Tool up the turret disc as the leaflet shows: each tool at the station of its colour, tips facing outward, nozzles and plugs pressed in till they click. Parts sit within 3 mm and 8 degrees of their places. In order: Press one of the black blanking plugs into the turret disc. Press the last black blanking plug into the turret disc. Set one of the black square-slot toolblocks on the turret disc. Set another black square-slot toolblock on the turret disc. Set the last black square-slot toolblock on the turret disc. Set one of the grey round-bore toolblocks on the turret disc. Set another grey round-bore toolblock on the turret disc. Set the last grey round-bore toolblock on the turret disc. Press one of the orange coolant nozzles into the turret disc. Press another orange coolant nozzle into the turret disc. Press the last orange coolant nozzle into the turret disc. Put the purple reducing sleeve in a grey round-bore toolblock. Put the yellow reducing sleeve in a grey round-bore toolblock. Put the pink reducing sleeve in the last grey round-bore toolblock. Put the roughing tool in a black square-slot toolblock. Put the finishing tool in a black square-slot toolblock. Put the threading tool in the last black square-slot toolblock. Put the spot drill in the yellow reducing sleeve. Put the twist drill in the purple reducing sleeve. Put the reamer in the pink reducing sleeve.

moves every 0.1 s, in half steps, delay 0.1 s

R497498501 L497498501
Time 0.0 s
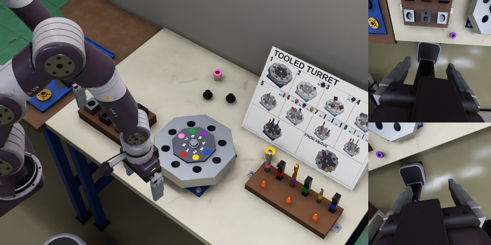C551 R468772422501600500569500427094e441651417 L411771498501600500569500427094e377652489

R497504501 L496504499
R496518499e502520501 L496518499e502520501
R496534499e500536500 L498536499e500536500
R498544499e500544500 L497544501e500546500
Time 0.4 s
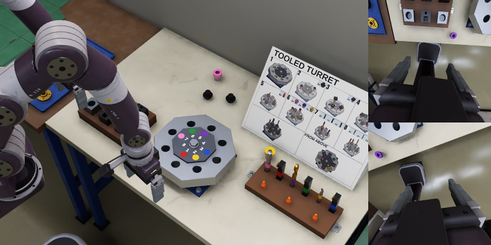C551 R468776422500600500569500427094e442653417 L410774498500600500569500427094e378654489

R497542501e500544500 L497542501e500544500
R497536501e496538500 L496536500e496540499
R496520500e492526499 L496522499e494526498
hold
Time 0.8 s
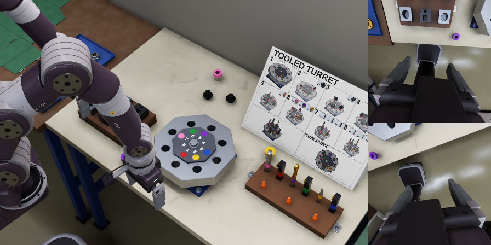C551 R468785422500600500569500427094e441662417 L411783498500600500569500427094e377664489

R496498499
hold
hold
L497500501
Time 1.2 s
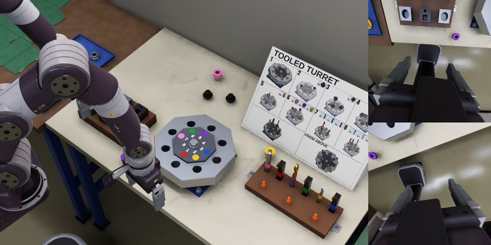C551 R468785421501600500569500427094e441663416 L411783498501600500569500427094e377665489

B502497501
B507488505
B513476511
B520465516
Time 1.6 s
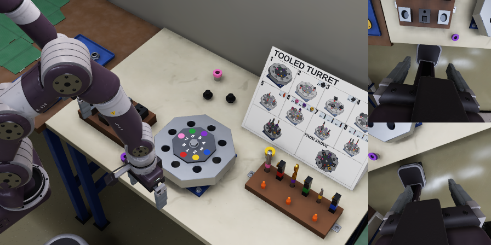C551 R470784422501600500570499428094e443663416 L412783498501600500570499428094e379665489

B525456520
B529450523
B530448523
B529449523
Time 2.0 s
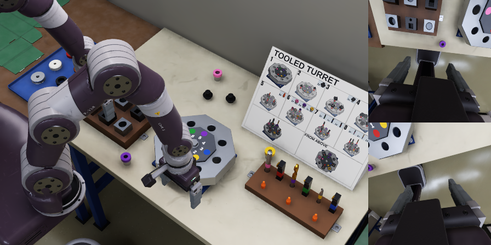C551 R494785423500600500574500433094e464663416 L431783495501600500574500433094e395665484

B526455521
B521463517
B515474512
B508486506
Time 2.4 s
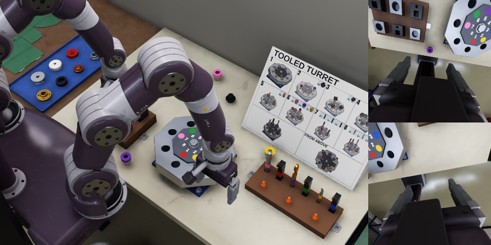C551 R515785425500600500578500437094e486663417 L448783493500600500578500437094e414665481

B506496502
B513500500
B526501499
B539500499
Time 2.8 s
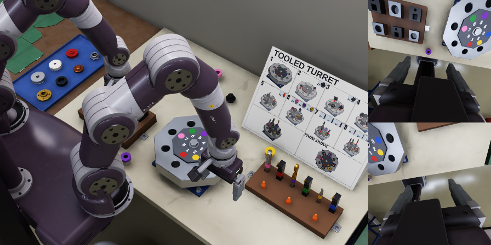C551 R517784428501600501578499437094e491663419 L450782495501600501578500438094e418665482

B549500499
B556500499
B557500499
B556500499
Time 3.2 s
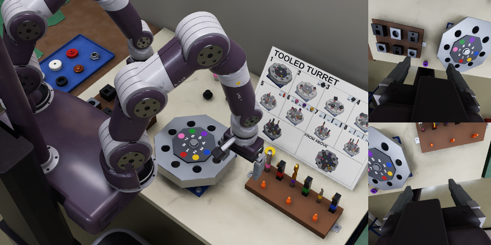C551 R533785445500600500578500437094e504663434 L466783513500600500578500437094e431665498

B550500499
B541500499
B532500500
B518500500
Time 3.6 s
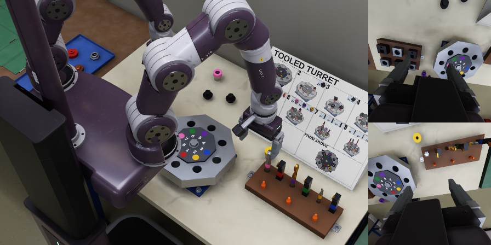C551 R545785461500600500578500437094e518663450 L479783529500600500578500437094e445665514

hold
hold
hold
hold
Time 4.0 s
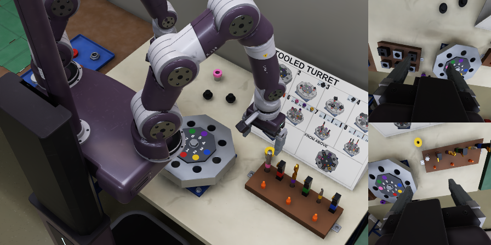C551 R547784462501600500578500437094e520663454 L480783530501600501578500437094e448665517

hold
hold
hold
hold
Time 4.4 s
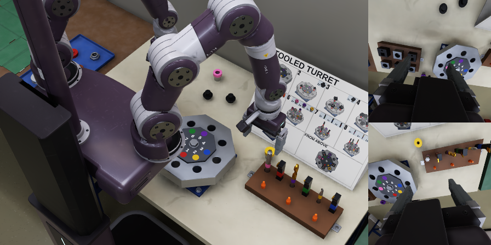C551 R547785463500600500578500437094e521663454 L480783531500600500578500437094e448665518

hold
hold
L515492517500500500460
L537488536499500502460
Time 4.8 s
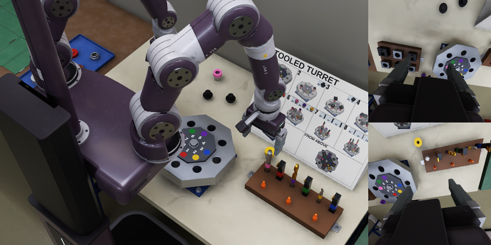C551 R547785463500600500578500437094e521663454 L480783531500600500578500437094e448665518

L561504559499500502460
L576530575500500500481
L579560579
L573584570
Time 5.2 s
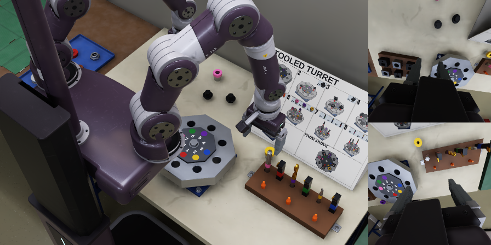C551 R547785463501600500578500437094e521663454 L495786545499600500578500437042e455672524

L561604559
L548616547
L532620532
L520618521
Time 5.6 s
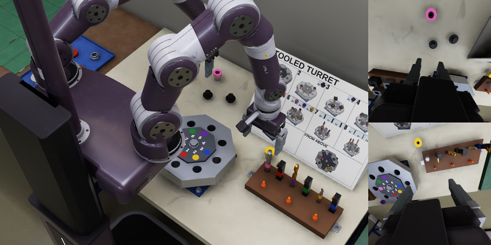C551 R547785463501600500578500437094e520663454 L507809556498600499578501437042e467696534

L508594512
L502564505
L500532500
hold
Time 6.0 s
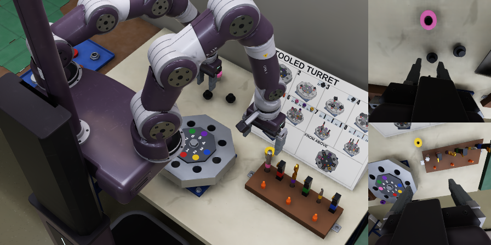C551 R547785463500600500578500437094e520663454 L509828559499600500578501437042e471716537

hold
hold
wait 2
L496498500
L496496500
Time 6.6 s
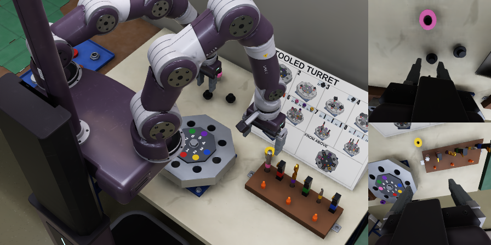C551 R547785463500600500578500437094e521663454 L510828559500600500578500437042e471717537

hold
hold
hold
L502504494
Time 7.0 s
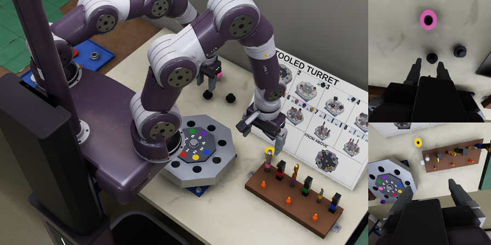C551 R547785463500600500578500437094e521663454 L509828559500600500578500437042e471716537

L506510490
L506520491
L501530496
L497526501
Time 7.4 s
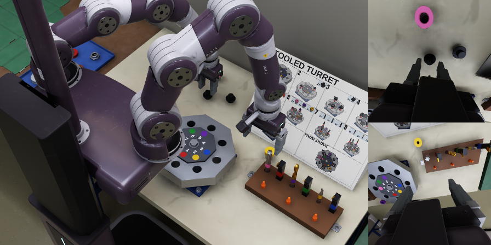C551 R547785463500600500578500437094e521663454 L511831557499600500578501437042e472719536

L496518500
L498510499
L498504499499502497467
hold
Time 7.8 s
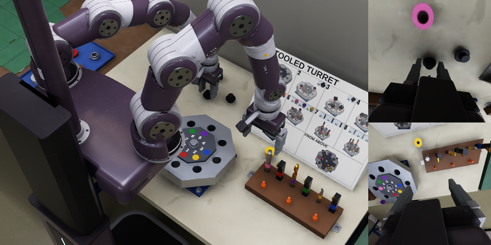C551 R547785463500600500578500437094e521663454 L511835557500600500578500437039e472724537

L496498500500500500500
hold
R497498503500500500460 L498494499
R492498520500500500460 L492472499500502500500
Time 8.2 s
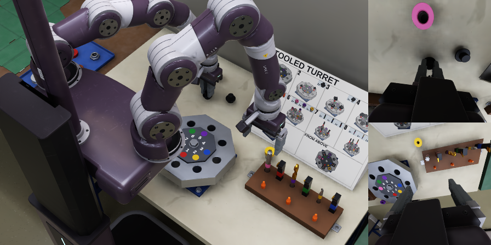C551 R547785463500600500578500437094e521663454 L511835557500600500577500436018e472724537

R489496543500500500460 L478446500500506500500
R483496575 L448424501500518500500
R478500605 L416416501500532500500
R474504625500500500469 L390424500499540502500
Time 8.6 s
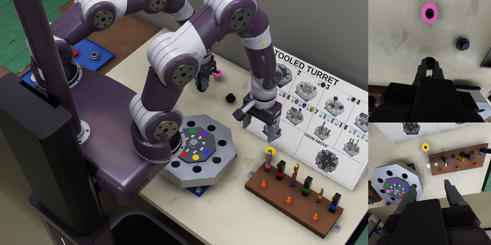C551 R545785475500600499578499437058e519664460 L504823557501600501571500429018e470711537

R471510633 L373438499499546504500
R471518633 L364456500499550502500
R474524632 L361468498499552502500
R475532628 L367480499499550504500
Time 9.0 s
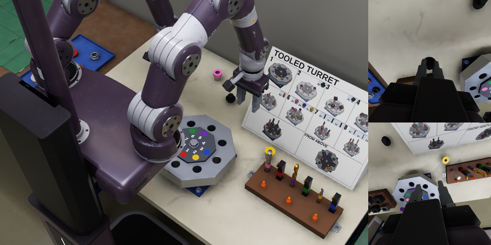C551 R539788503500600498577499437042e515669477 L477812558502600500542500409018e457691541

R475540628 L374488497499546502500
R475550623504500500500 L404496498499536502500
R476562620 L436500498501524503500
R480574610 L468502498501512503500
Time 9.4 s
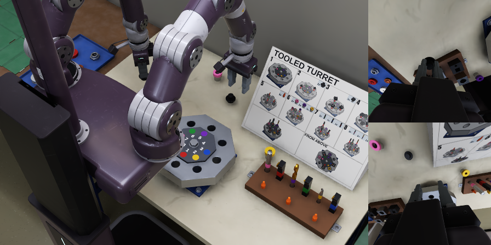C551 R534798531500600498577499437042e513682494 L454810558501600500513500401018e444684546

R482584598 L491500496
R485596580 L499498497
R489602560
R493584534
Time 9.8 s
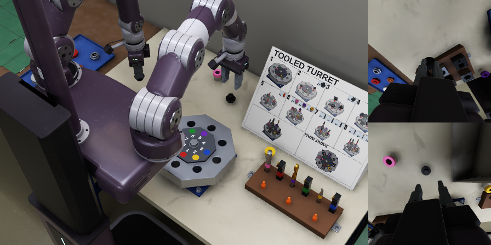C551 R531817550500600498577499437042e510705508 L451810558500600500510500401018e442684547

R497560514
R499530504
hold
hold
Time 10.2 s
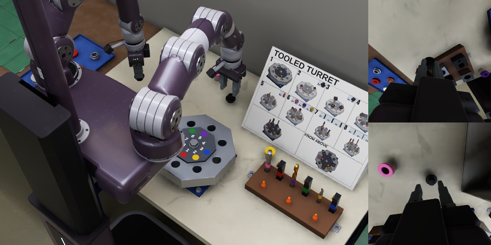C551 R530828554500600499577500437042e510720511 L451810558500600500510500401018e442684547

R501498498
hold
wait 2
R499496497 L501498496
hold
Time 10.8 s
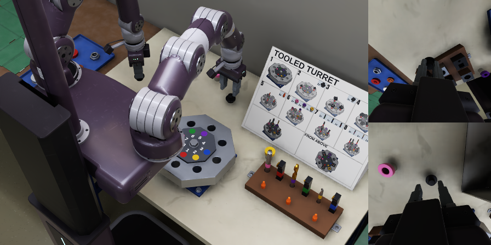C551 R530828554500600500577500437042e510720511 L451810558500600500510500401018e442684547

hold
hold
R505504493
R507512492
R507522494
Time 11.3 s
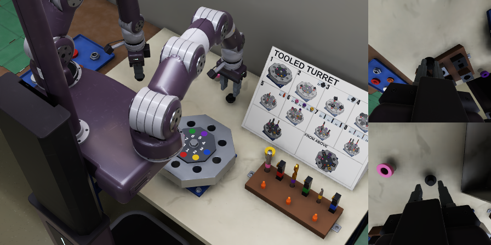C551 R531829553500600500577500437042e510720511 L452810558500600500510500401018e442684547

R503528497
R500526496
R499520497
R499510497
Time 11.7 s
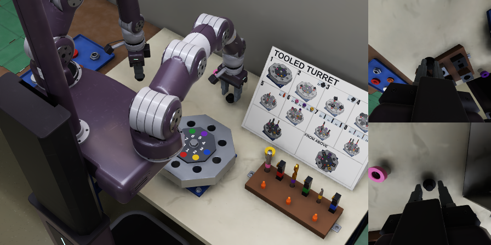C551 R531835553500600500577500437042e511725511 L452810558500600500510500401018e442684547

R499504497500500500467
hold
hold
hold
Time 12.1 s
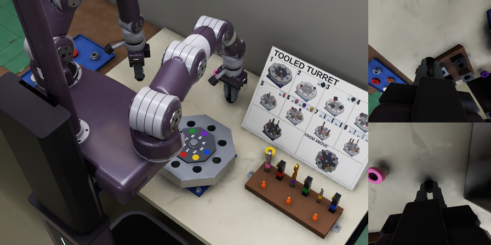C551 R531836553500600500577500437018e511727511 L452810558500600500510500401018e442684547

R499494497
R500474496
R499450491500502500500 L501496496
R499424470500508500500 L514488486
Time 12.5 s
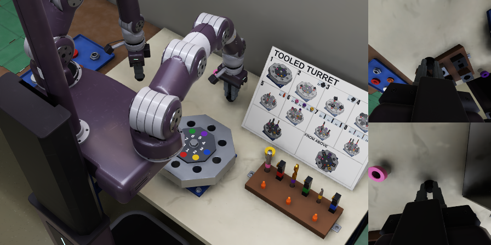C551 R531832552500600500577500437018e511724511 L452810558500600500510500401018e442684547

R502406445500516500500 L531480471
R506408419498522499500 L557484449500502500500
R513418402497528501500 L579494430
R521432392497534501500 L594498421
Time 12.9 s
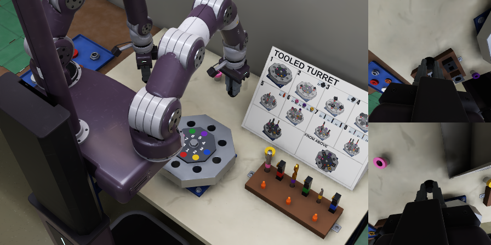C551 R532814540501600501568500427018e512702505 L461807550500600500510500400018e447682541

R530444387497536501500 L599500419
R541456387497536501500 L594500421
R549464386497538501500 L585500428
R561474391497540501500 L565498444
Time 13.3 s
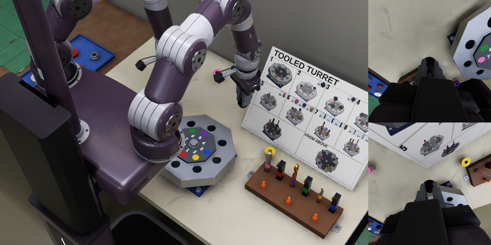C551 R540803516500600501547501412018e517686492 L481807533499600501510501400018e460684526

R569480396498540499500 L543500461
R574488405496538499500 L523500481
R571494418496532499500 L505500493
R555498442498524499500
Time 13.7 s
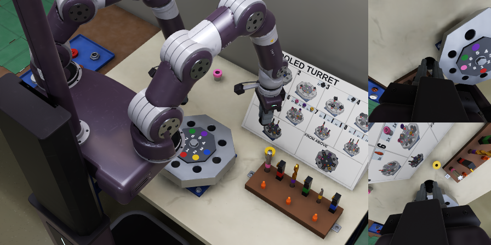C551 R555800495499600500520501402018e527681477 L490808526500600500510500400018e465685519

R538500464499516497500
R520498482499508497500
hold
R498498499
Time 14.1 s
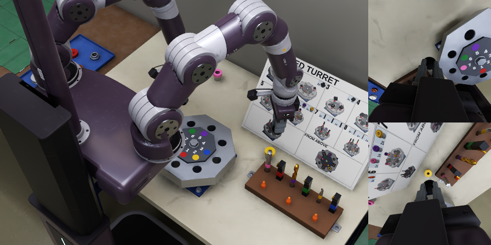C551 R563800488500600500510500401018e532682471 L490808526500600500510500400018e465685519

hold
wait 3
R496498500 L496498500
hold
hold
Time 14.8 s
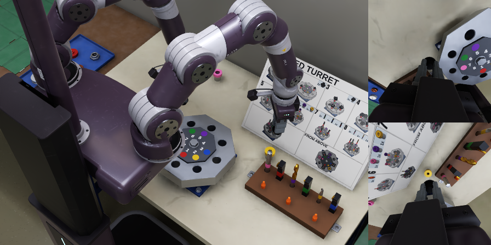C551 R563800488500600500510500401018e532682471 L490808526500600500510500400018e465685519

hold
B497499500
B487495500
B473489500
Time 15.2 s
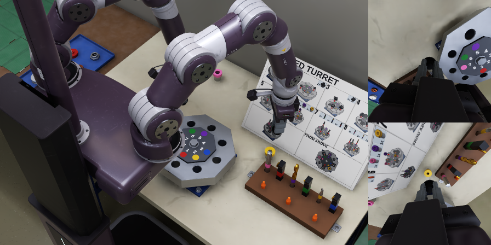C551 R562800487500600500510500401018e532682471 L489808526500600500510500400018e464685518

B461484499
R494494489 B452481499
B447479499
B447479499
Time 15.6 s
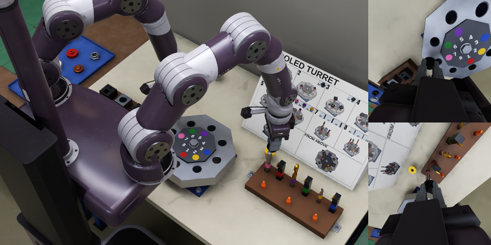C551 R556800468500600500510500400018e527681454 L483807507500600500509500400018e459685502

B451481500
B459484500
B469487499
B483493499
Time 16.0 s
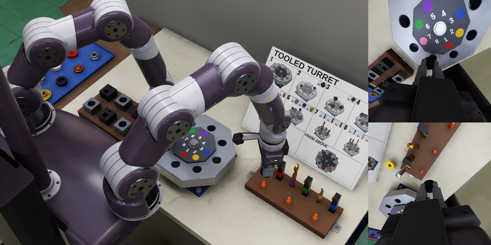C551 R550800447500600500510500400018e520682433 L477807486500600500509500400018e453685481

hold
L501502509
hold
hold
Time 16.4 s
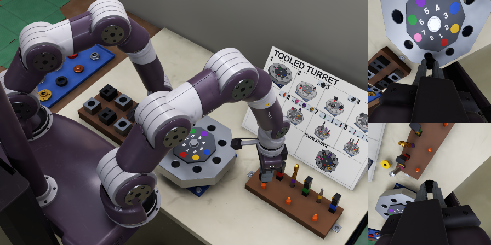C551 R549800445500600500510500400018e519682428 L477808484500600500509500400018e451685477

hold
hold
hold
hold
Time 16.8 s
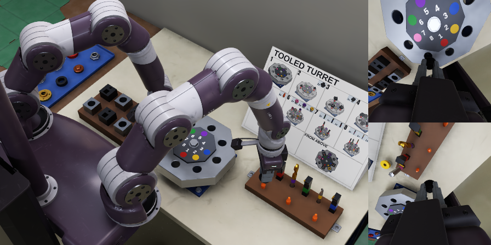C551 R549800444500600500510500400018e519682428 L477807484500600500509500400018e451685476

hold
hold
L495502502
L492508503500498500500
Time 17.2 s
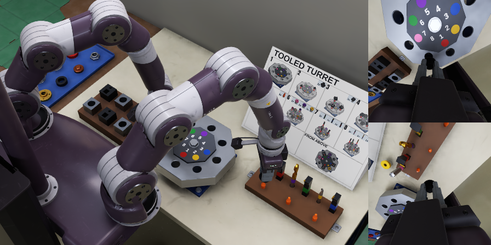C551 R549800445500600500510500400018e519682428 L477808484500600500509500400018e452685476

L494518504
L497522503
L497516501
hold
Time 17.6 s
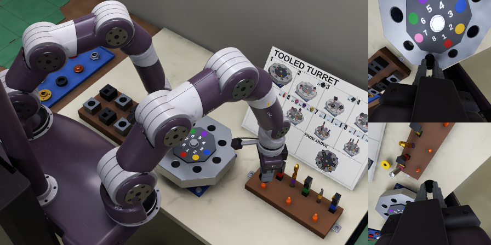C551 R549800445500600500510500400018e519682428 L476812485500600500510500401018e453689478

hold
hold
hold
hold
L498502499
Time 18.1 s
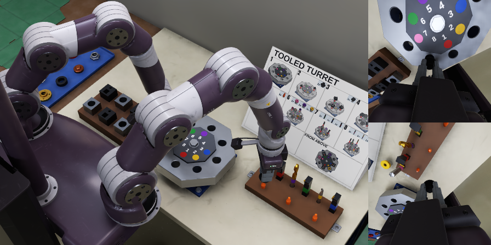C551 R549800445500600500510500400018e519682428 L476812485500600500510500401018e453689478

L498508499
L498510499
L498510499
L498510499
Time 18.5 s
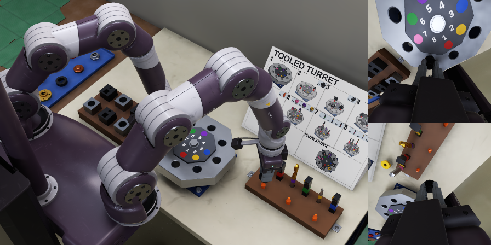C551 R549800445500600500510500400018e519682428 L476814485500600500510500401018e454691478

L498510499
L498510499
L498510499
L498508499
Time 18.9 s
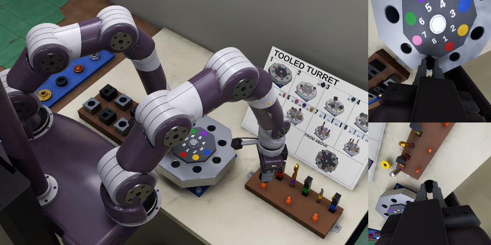C551 R549800445500600500510500400018e519682428 L476816485500600500510500401018e455693478

L498508499
L498512499
L498516499
L500500500
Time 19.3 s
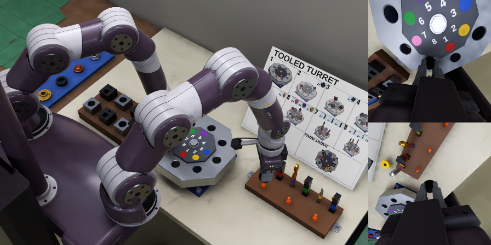C551 R549800445500600500510500400018e519682428 L476817485500600500510500400018e455694478

L498498499
hold
hold
hold
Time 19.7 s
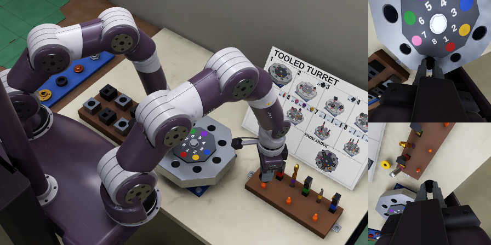C551 R549800445500600500510500400018e519682428 L476817485500600500510500400018e455694478

hold
L498498499501500498513
L498494499
L498474499
